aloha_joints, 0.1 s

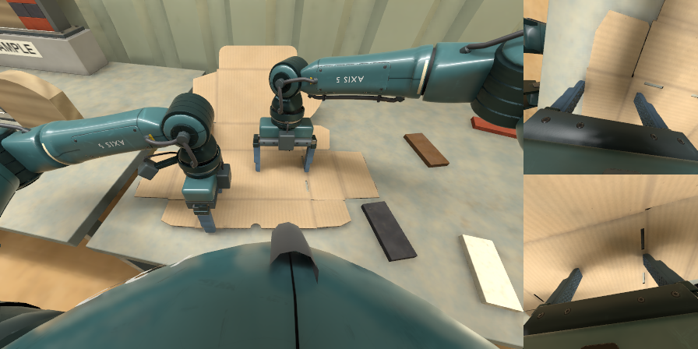R joints 98 10 -109 80 -70 79 -120, 450 -6 866, -16 -2 -99, 9 -100 0, 110. L joints 68 43 -74 128 -98 101 -1, 318 134 868, -7 0 -100, 99 11 -7, 89. Torso joints 335. Base. Head 6 51. Camera 101 8 1258, 63 7 -78, 11 -99 0
[1.188, 0.744, -1.295, 2.234, -1.708, 1.756, -0.017, 0.81, 1.706, 0.169, -1.896, 1.389, -1.227, 1.385, -2.096, 1.00, 0.335, 0.000, 0.000, 0.000, 0.107, 0.891]

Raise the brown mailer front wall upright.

[1.179, 0.723, -1.276, 2.090, -1.563, 1.777, -0.114, 0.74, 1.690, 0.164, -1.902, 1.373, -1.226, 1.381, -2.105, 1.00, 0.334, 0.000, 0.000, 0.000, 0.107, 0.890]
